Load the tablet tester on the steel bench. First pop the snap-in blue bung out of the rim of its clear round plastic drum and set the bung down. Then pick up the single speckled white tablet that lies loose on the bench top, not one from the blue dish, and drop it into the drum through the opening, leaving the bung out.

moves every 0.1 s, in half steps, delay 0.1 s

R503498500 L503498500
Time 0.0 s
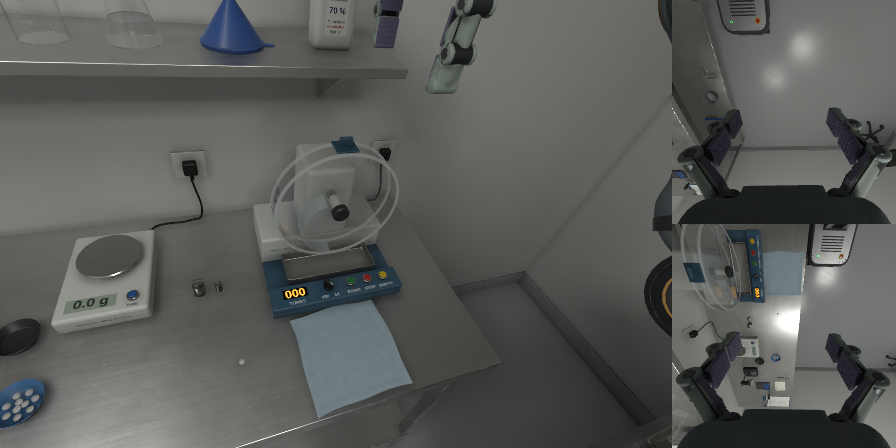C543 R522524330500600500531500405106e596499342 L569562136500600500531500405106e649493150

R503500500 L503502500
R503508500e499510498 L503510500e497510500
R503520500e499522498 L503522500e497522500
R504534499e499536498 L503534500e498536501
R504544499e500546500 L503544500e498546501
R503554500e500554503 L504554499e499552498
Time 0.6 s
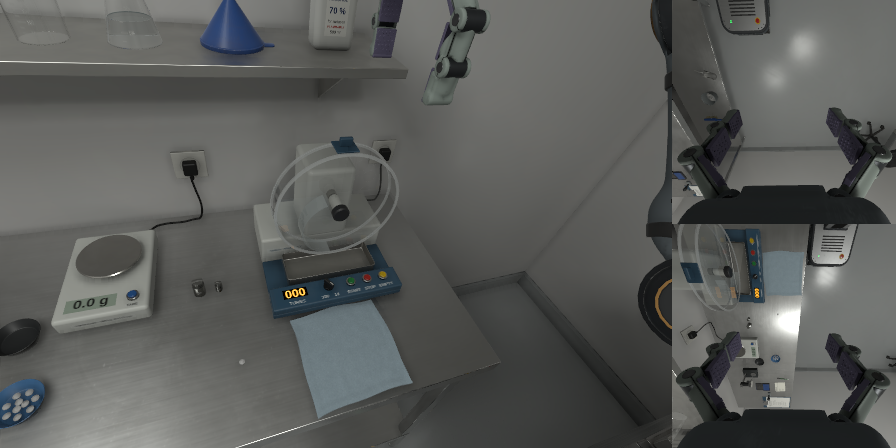C543 R522527330500600500531500405106e595502342 L569565136500600500531500405106e649496150

R503560500e500558506 L504560499e498556494
R503560500e500556506 L503560500e498554494
R504552499e498552501 L503552500e499550498
R503548500e499548498 L503548500e498548501
R503548500e499548498 L503548500e498550501
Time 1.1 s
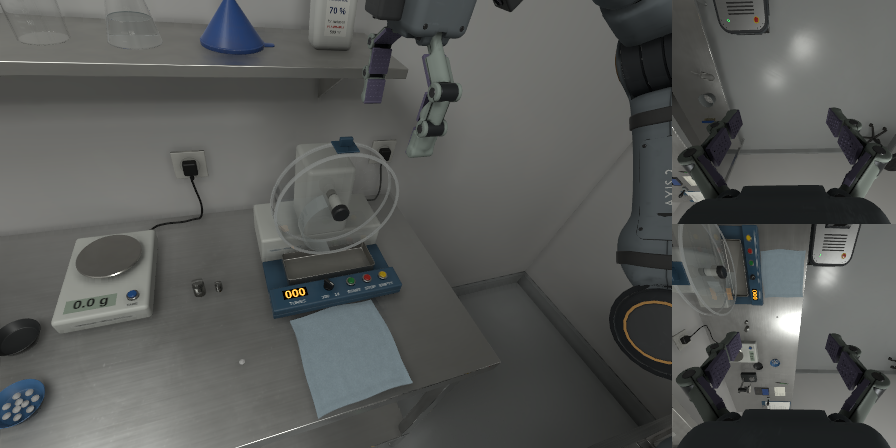C543 R522540330500600500531500405106e596515343 L569578136500600500531500405106e649508149

R503546500e499548498 L503546500e498550501
R504548499e499550498 L503548500e498550501
R503550500e499550498 L503550500e497550500
R503548500e499550498 L503550500e498550501
R503548500e499550498 L503550500e497550500
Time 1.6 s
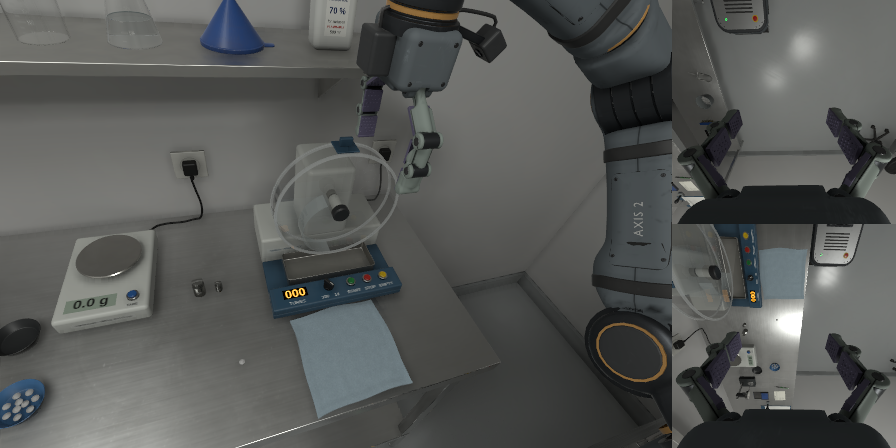C543 R522551330500600500531500405106e596526343 L569589136500600500531500405106e649519149

R504546499e500548497 L503546500e498550501
R504548499e499550498 L504546499e498550501
R503550500e500550500 L504548499e500550500
R503548500e499550498 L503550500e497550500
R503548500e499550498 L503550500e497550500
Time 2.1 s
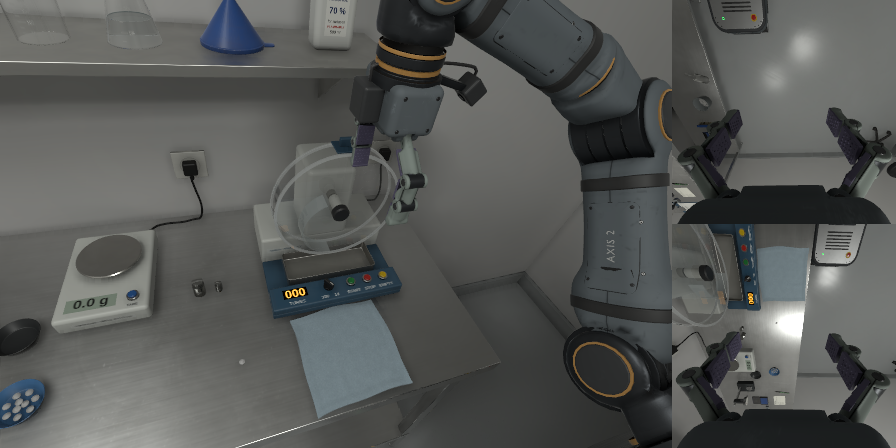C543 R522563330500600500531500405106e596537343 L569600136500600500531500405106e649531149

R503546500e499548498 L503548500e497550503
R503546500e499548498 L502546499e498550501
R503548500e499548498 L502546499e498548501
R503544500e499546496 L503544500e497548503
R503536500e499542490 L503538500e498546507
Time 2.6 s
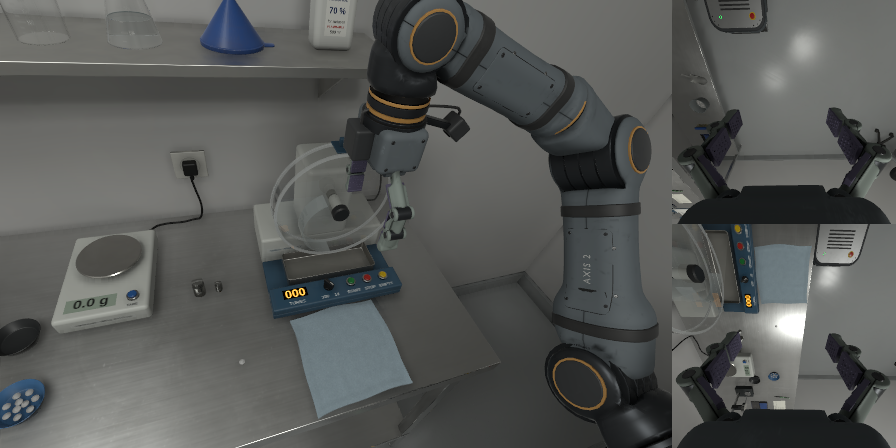C543 R522573330500600500531500405106e596548343 L569611136500600500531500405106e649542149

R503524500e499530490 L503524500e498534507
L503512500
hold
hold
R501496510501508502495
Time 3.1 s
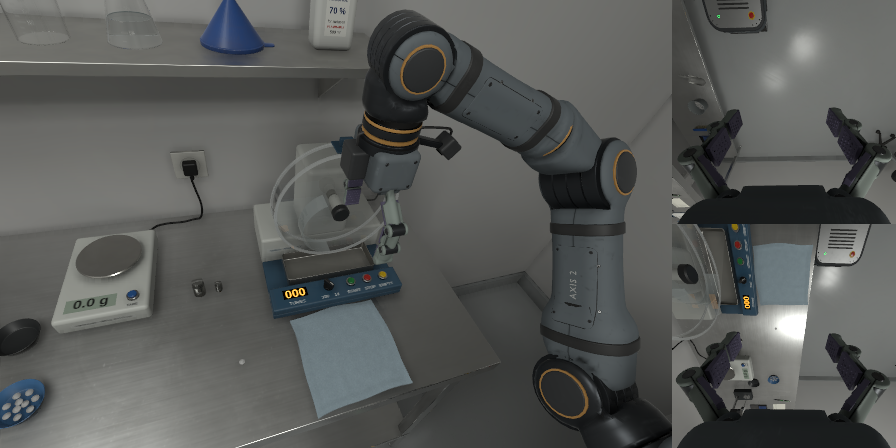C543 R522579330500600500531500405106e595554342 L569617136500600500531500405106e649548150

R499494523501518504490
R495490539504530507500
R493486549504536507486
R492484555505540509500
R492484555504542510496
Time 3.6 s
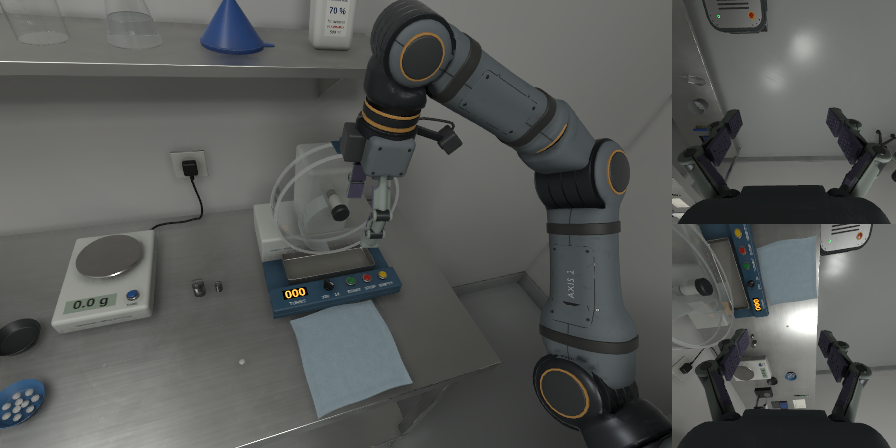C543 R520577337497600502514502401091e595555343 L569617136500600500531500405106e649548150

R492486555505544512500
R494486556506544510495
R495486555505542509500
R495484555505542509495
R495484555505542509500
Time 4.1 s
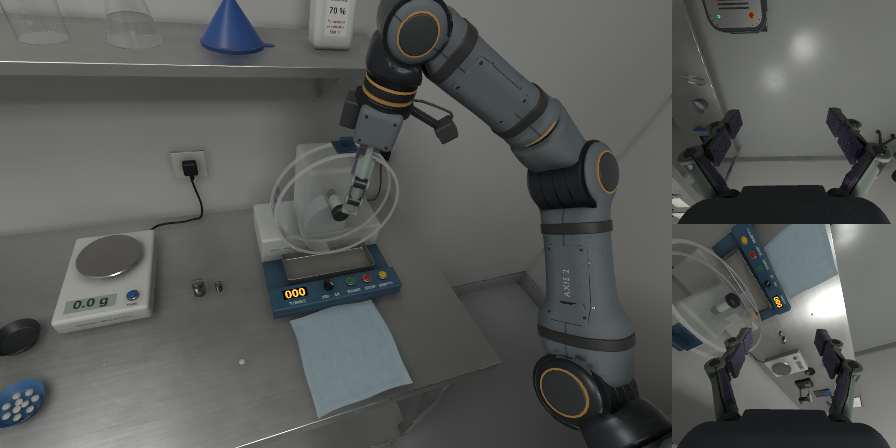C543 R518574350491599507480505402081e594557345 L569617136500600500531500405106e649548150

R496486556505542509495
R498486555505542509500
R499486557505544509495
R502486557506544510500
R502488557505544509495
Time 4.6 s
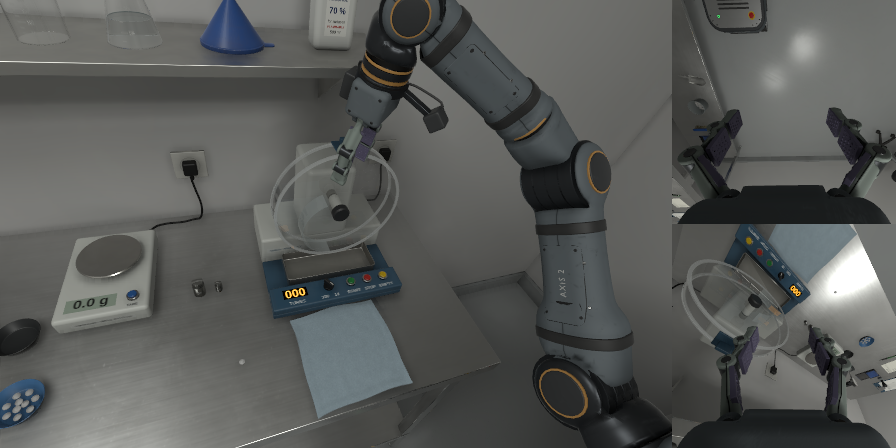C543 R517571363488598514449506414068e592558345 L569617136500600500531500405106e649548150

R503488555505542509500
R505488557505542509495
R508488554505542509500
R508488552504544507495
R509488550504544507500
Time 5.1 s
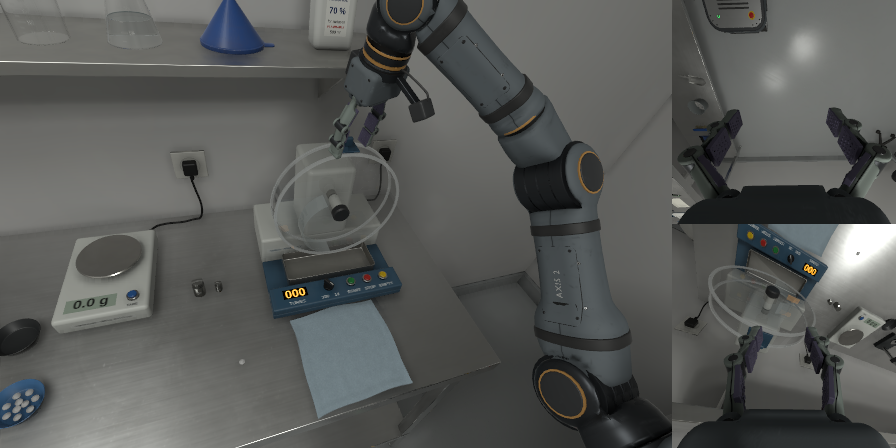C543 R517569375487597521424504436056e590559346 L569617136500600500531500405106e649548150

R511488549505544506500
R511490549507542508500
R511494549507540508500
R507500544505532506500
R503506540504522505500
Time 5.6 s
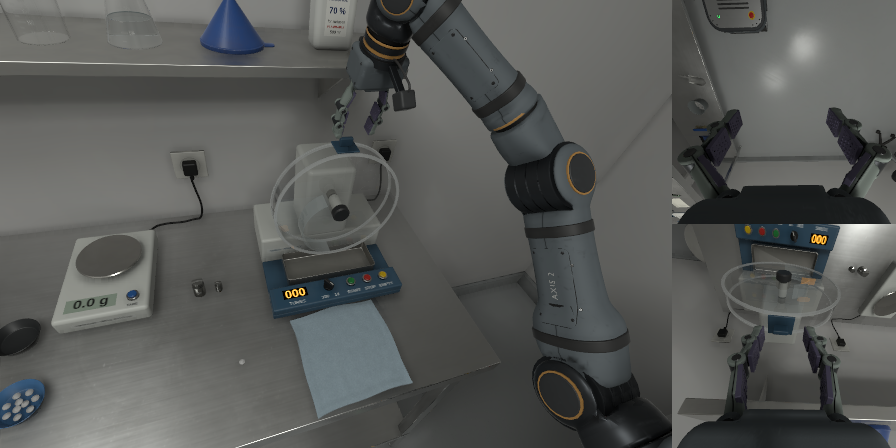C543 R519567386490596528407501464053e586559344 L569617136500600500531500405106e649548150

R501506526
R502504511501504502500
hold
hold
hold
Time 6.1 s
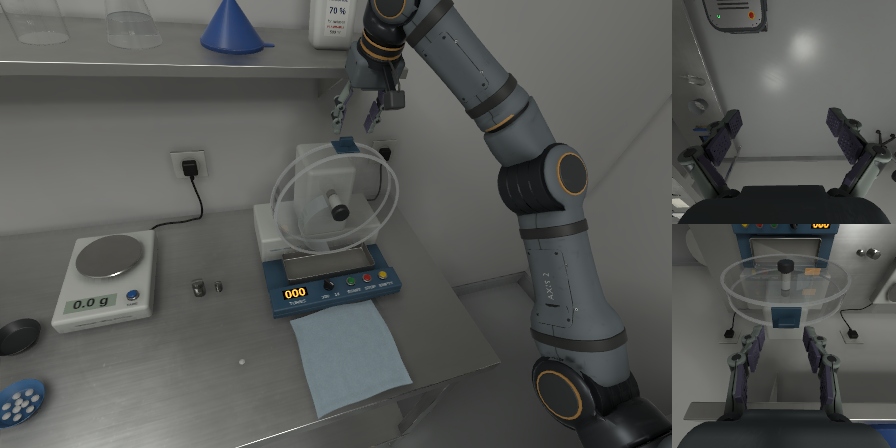C543 R519569391491595529404500470053e585560345 L569617136500600500531500405106e649548150

hold
hold
R504496499
R506494498
hold
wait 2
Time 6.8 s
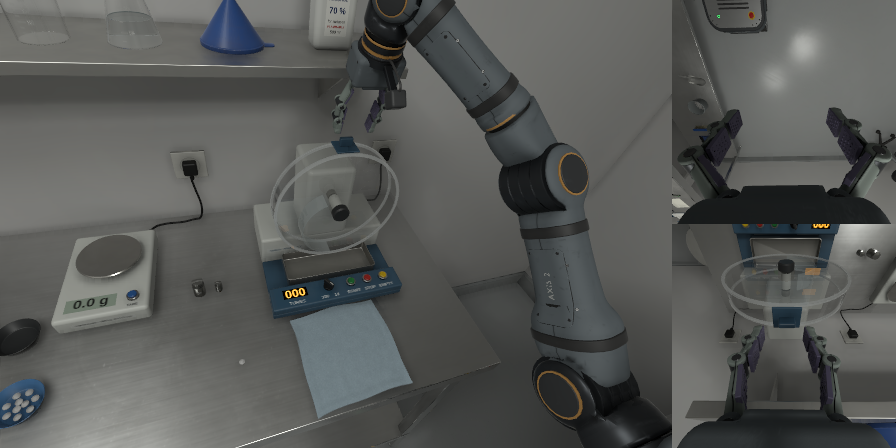C543 R519568391490595529405500470053e585560345 L569617136500600500531500405106e649548150

hold
R500514503500500500496
R495528507500498500492
R494540511
R494538511500498500489
R497532508
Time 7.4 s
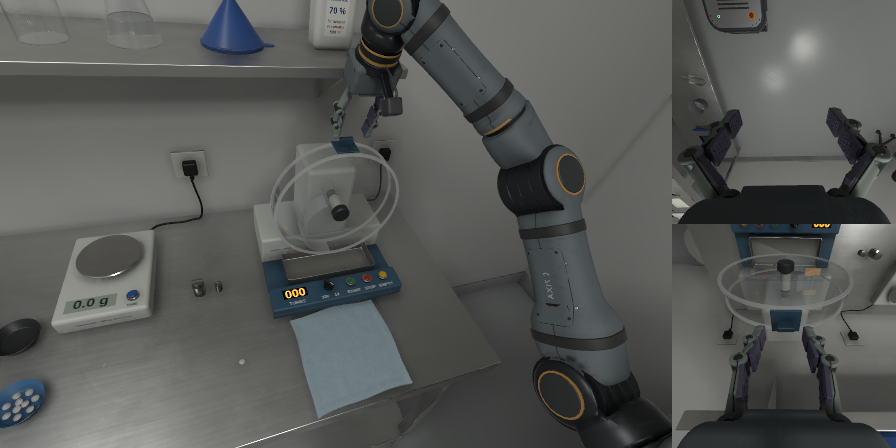C543 R518572392490595529405500470046e586562347 L569617136500600500531500405106e649548150

R498520504
R501510502
hold
hold
R504498499500500500460
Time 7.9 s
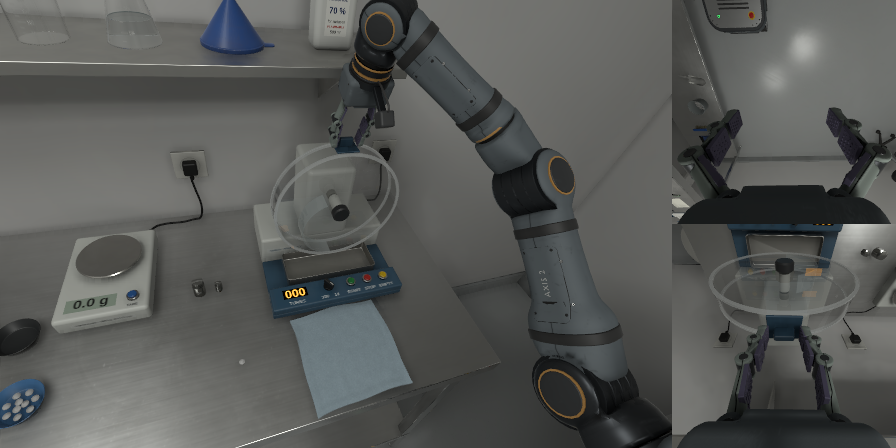C543 R517577393490595529405500469042e587565350 L569617136500600500531500405106e649548150

R504498499500500500460
R502498499500500500460
R502498499500500500461
hold
hold
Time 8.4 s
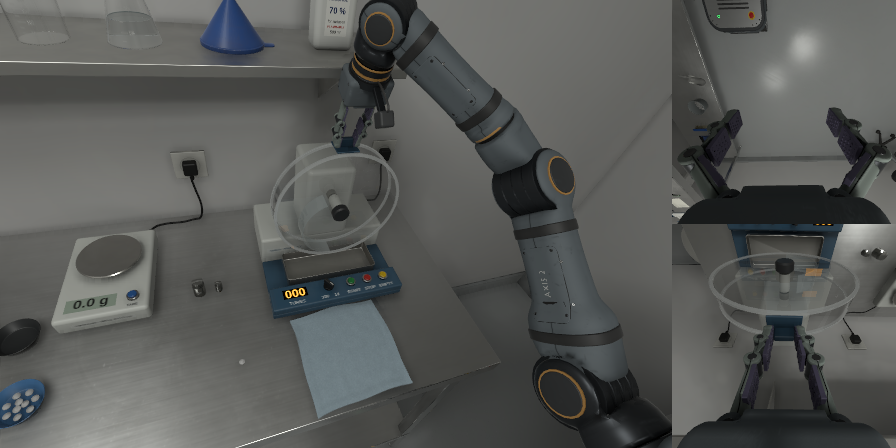C543 R517577393491595529405500469027e586565350 L569617136500600500531500405106e649548150

R504498499
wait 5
R504498499
hold
hold
R504490499
R504480499
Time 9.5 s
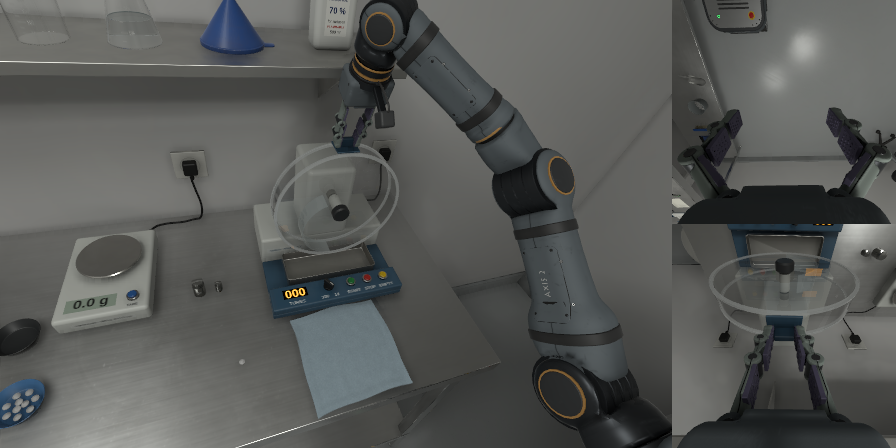C543 R517577393490595529405500469027e587566350 L569617136500600500531500405106e649548150

R506470500
R507460499
R508450501
R508454493
R502470475501496502500
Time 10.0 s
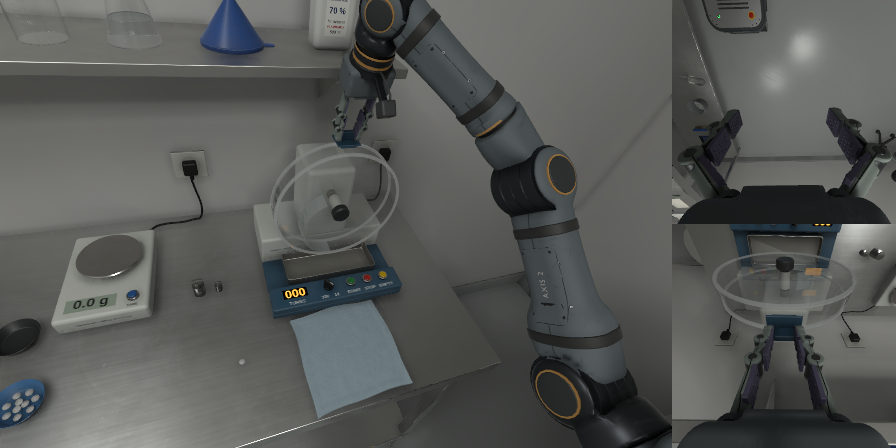C543 R517572393491595529405500469027e584562347 L569617136500600500531500405106e649548150

R493476450501494502500
R478482421500490500500
R465488400499486498500
R452508393496482498500
R442532397495482497500
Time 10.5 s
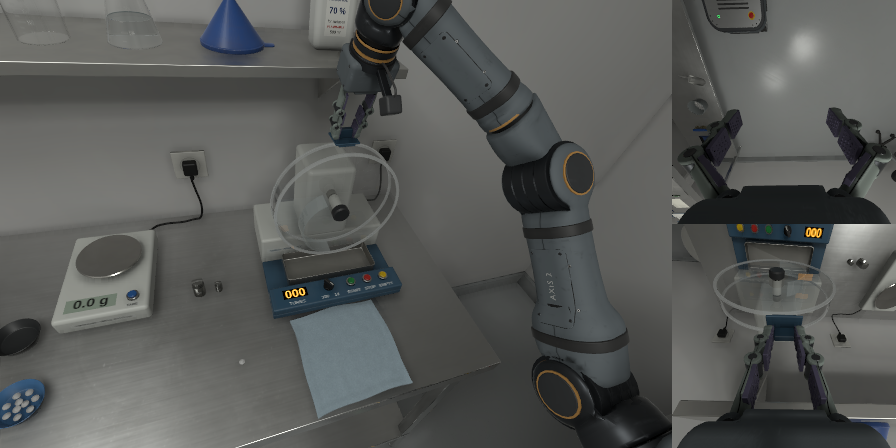C543 R514568382489595529407500464027e585557342 L569617136500600500531500405106e649548150

R437562417493484492500
R436584433492486491500
R438600451493486492500
R442606461493488492500
R446608465495488494500
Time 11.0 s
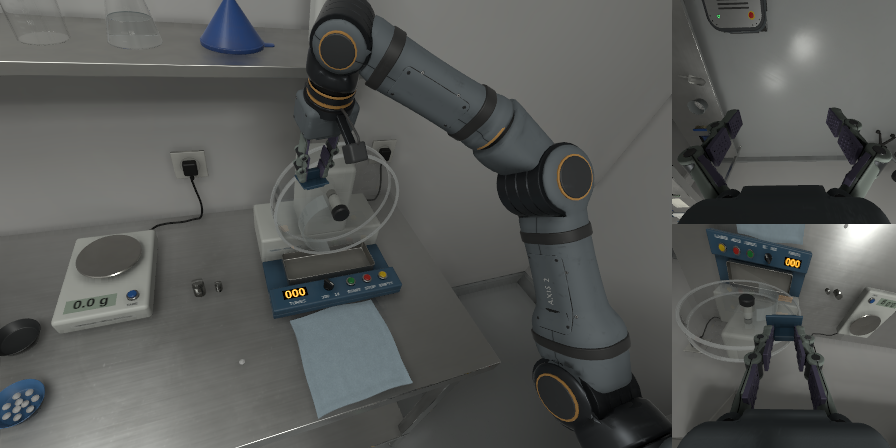C543 R500581364491596525412504454027e580557339 L569617136500600500531500405106e649548150

R446610465496488495500
R446610465496488498500
R444610464496488498500
R447610461496488498500
R449610460499488498500
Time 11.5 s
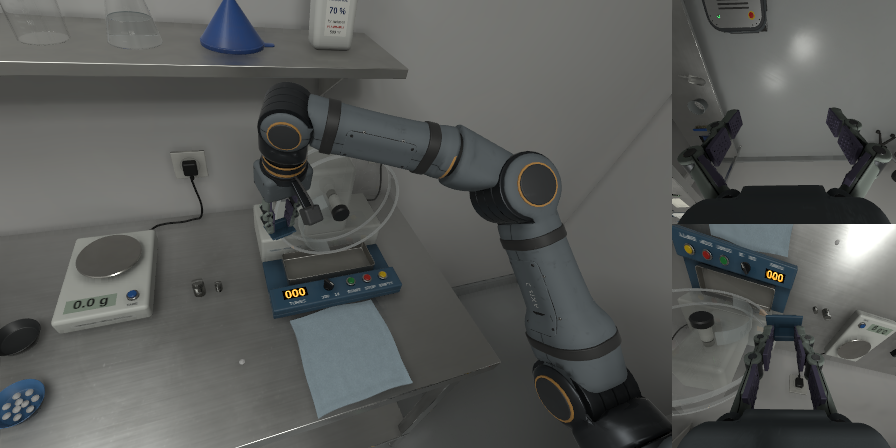C543 R487605356493597521416506446027e572562340 L569617136500600500531500405106e649548150

R453610456500488500500
R455610455503488500500
R459612453501488502500
R460612455503488503500
R459614462500488506500
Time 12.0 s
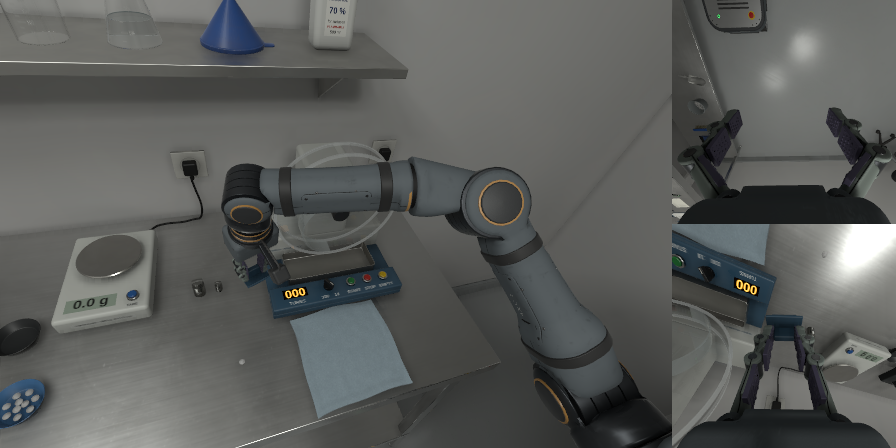C543 R476630347493597522422508438027e561566335 L569617136500600500531500405106e649548150

R455614473499486508500
R448614490501486513500
R444610506500486516500
R448606519502488517500
R457596527500490516500
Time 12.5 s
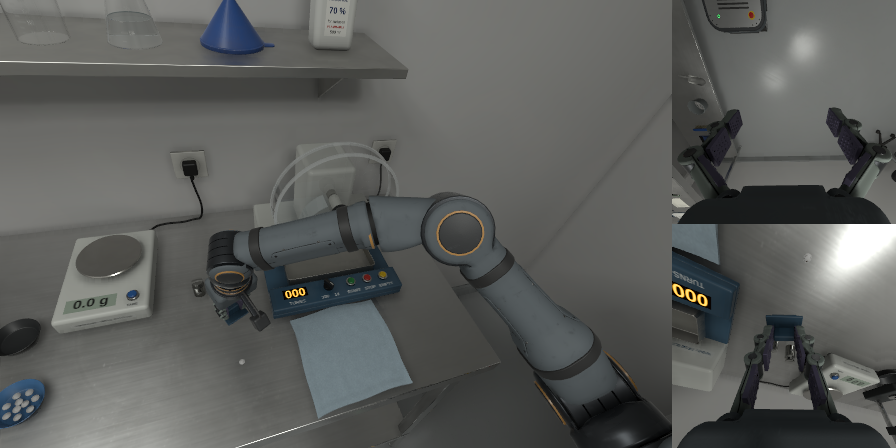C543 R465655342486597521428505431027e550573329 L569617136500600500531500405106e649548150

R473576524501494513500
R486554515501496507500
R497528505501498504500
R501510502
hold
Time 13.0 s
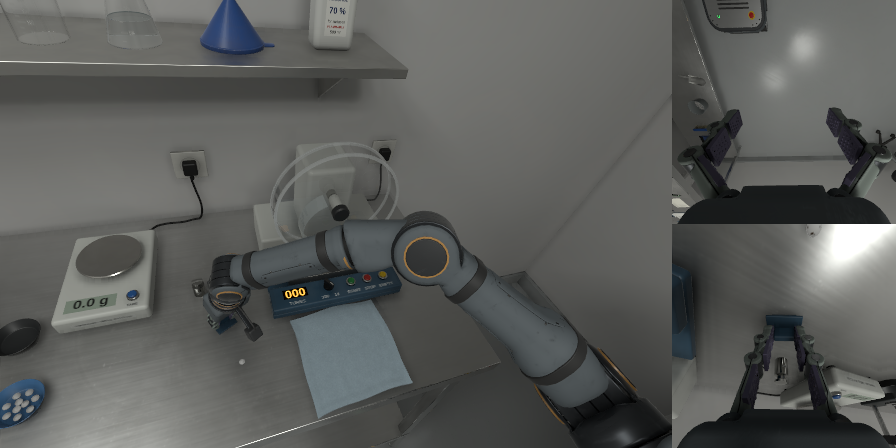C543 R459672345478595521431500428027e545582328 L569617136500600500531500405106e649548150

R503498500
hold
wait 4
R500498500
hold
hold
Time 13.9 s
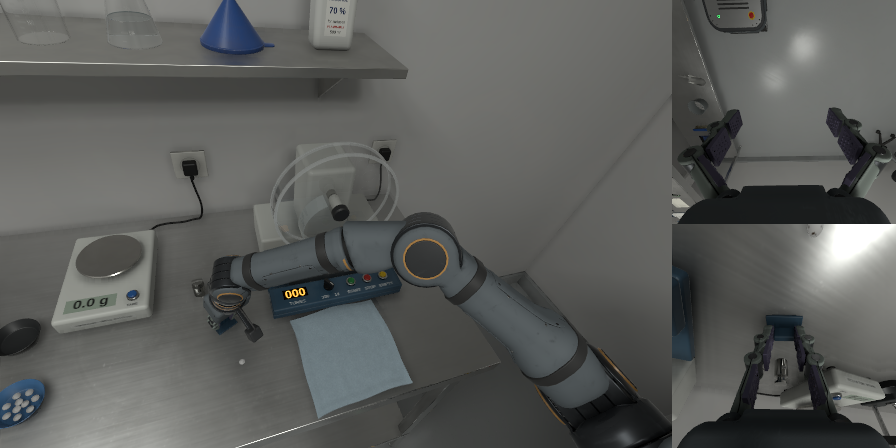C543 R459672346478595521431500428027e545582328 L569617136500600500531500405106e649548150

hold
R503498500500500500516
hold
hold
hold
hold
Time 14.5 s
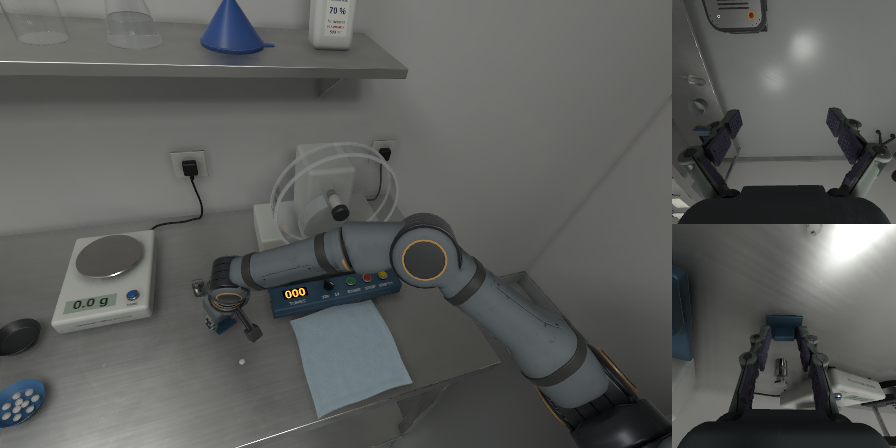C543 R458672346478595521431500428041e544582327 L569617136500600500531500405106e649548150

hold
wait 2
R505472496
R511450488499500498494
R529450464489500491500
R549472438480500480489
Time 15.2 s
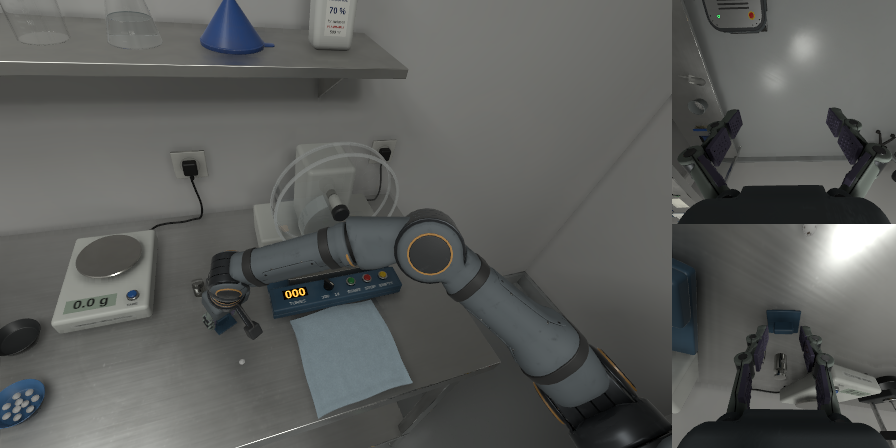C543 R459667344478595521431500428043e546580328 L569617136500600500531500405106e649548150

R560494420473500473500
R561508418472500471496
R553512430476500476500
R540510446483500480500
R526504469489500488500
